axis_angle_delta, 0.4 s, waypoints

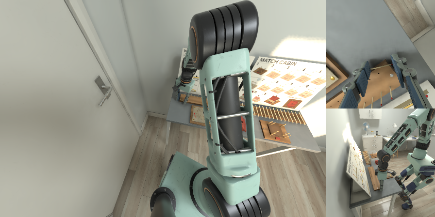R 462 278 34, 0 -1 -100, 13 99 -1, 46. Camera -19 168 650, 48 26 -84, 47 -88 0

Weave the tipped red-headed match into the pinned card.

position: 0.0 0.0 1.4; rotation: 0.00 -0.01 -1.00 0.5; gripper: 4.2
